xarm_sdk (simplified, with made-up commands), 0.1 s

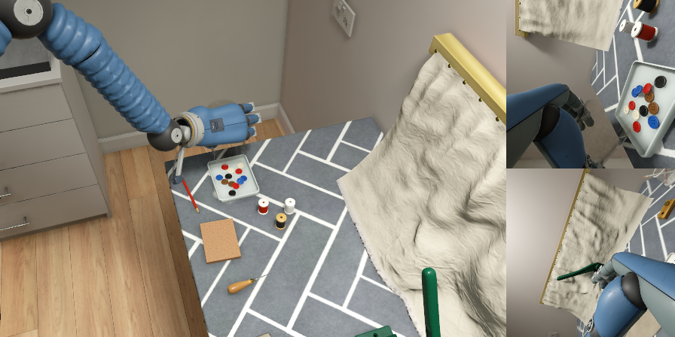R 628 -218 313, 37 93 7, 89 -33 -32, 154, tips 26 -17 196, 37 167 199, 7 168 200, -22 168 194. L 799 640 84, 19 69 -70, -98 14 -13, 90, tips 26 -11 198, 36 -125 200, 7 -129 199, -22 -125 193. Camera 558 -307 1094, 21 60 -77, 95 -30 2
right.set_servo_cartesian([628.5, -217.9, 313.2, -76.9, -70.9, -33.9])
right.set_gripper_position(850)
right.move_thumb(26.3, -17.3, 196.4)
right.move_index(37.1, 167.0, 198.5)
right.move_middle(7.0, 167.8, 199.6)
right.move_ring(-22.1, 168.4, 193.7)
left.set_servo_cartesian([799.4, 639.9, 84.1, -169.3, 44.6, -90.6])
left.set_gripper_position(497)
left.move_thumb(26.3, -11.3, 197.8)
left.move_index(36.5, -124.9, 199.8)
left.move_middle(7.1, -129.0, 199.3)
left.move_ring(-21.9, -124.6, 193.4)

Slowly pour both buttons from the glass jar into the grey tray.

right.set_servo_cartesian([628.6, -218.0, 313.1, -76.8, -71.0, -34.1])
left.set_servo_cartesian([799.4, 639.6, 85.0, -169.6, 45.4, -90.8])
left.set_gripper_position(416)
left.move_thumb(24.9, -43.3, 194.9)
left.move_index(37.0, -106.4, 196.7)
left.move_middle(7.4, -118.6, 197.4)
left.move_ring(-21.5, -120.7, 193.6)
